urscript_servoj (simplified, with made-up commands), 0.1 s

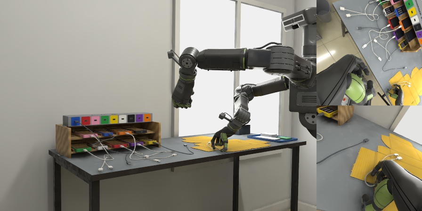R joints 76 -1 -112 95 -139 93 -29, 430 62 4, 16 19 -97, 77 -64 0, 33, tips 15 14 113, 15 80 112, 6 43 71, -10 41 62, -22 40 57. L joints 115 78 -113 76 -52 77 -120, 471 417 265, -5 -90 -42, -55 -33 77, 6, tips 17 -32 106, 18 -62 108, 6 -43 74, -10 -40 66, -21 -39 59. Torso joints 422. Base. Camera 46 1594 303, 43 -90 -5, -90 -43 1
right: servoj([1.3196, -0.0196, -1.9567, 1.6511, -2.4338, 1.6304, -0.5080])
right: rq_move(167)
right: set_thumb([0.015, 0.014, 0.113])
right: set_index([0.015, 0.080, 0.112])
right: set_middle([0.006, 0.043, 0.071])
right: set_ring([-0.010, 0.041, 0.062])
right: set_little([-0.022, 0.040, 0.057])
left: servoj([2.0051, 1.3641, -1.9722, 1.3345, -0.9095, 1.3365, -2.1015])
left: rq_move(240)
left: set_thumb([0.017, -0.032, 0.106])
left: set_index([0.018, -0.062, 0.108])
left: set_middle([0.006, -0.043, 0.074])
left: set_ring([-0.010, -0.040, 0.066])
left: set_little([-0.021, -0.039, 0.059])
set_torso([0.422])
set_base([0.000, 0.000, 0.0000])

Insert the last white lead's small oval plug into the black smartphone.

right: servoj([1.3139, -0.0172, -1.9613, 1.6444, -2.4345, 1.6213, -0.5099])
right: rq_move(130)
right: set_thumb([0.014, 0.007, 0.112])
right: set_index([0.014, 0.094, 0.113])
right: set_middle([0.006, 0.044, 0.074])
right: set_ring([-0.010, 0.041, 0.064])
right: set_little([-0.021, 0.040, 0.058])
left: servoj([2.0044, 1.3620, -1.9724, 1.3324, -0.9086, 1.3365, -2.1017])
left: rq_move(239)
left: set_middle([0.006, -0.044, 0.074])
left: set_little([-0.022, -0.039, 0.059])
set_base([0.000, 0.000, -0.0002])
